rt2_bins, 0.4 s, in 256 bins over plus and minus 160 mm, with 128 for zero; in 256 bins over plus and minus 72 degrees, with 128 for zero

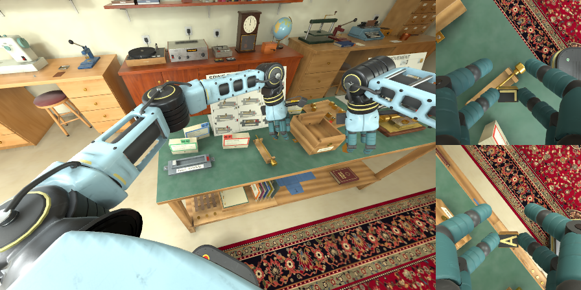R 583 -247 217, -1 -47 -89, -100 1 0, 32, tips 19 -24 131, 19 24 131, -19 18 131, -19 -17 131. L 586 -27 179, 0 -46 -89, -100 0 0, 32, tips 19 24 131, 19 -24 131, -19 -18 130, -19 17 131. Base. Head 24 49. Camera 127 28 567, 59 27 -76, 41 -91 0

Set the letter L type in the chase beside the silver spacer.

0 128 129 128 128 128 128 181 128 128 128 128 128 128 128 128 128 128 128 128 128 128 128 128 128 128 183 128 128 128 128 128 128 128 128 128 128 128 128 120 145 145 128 128
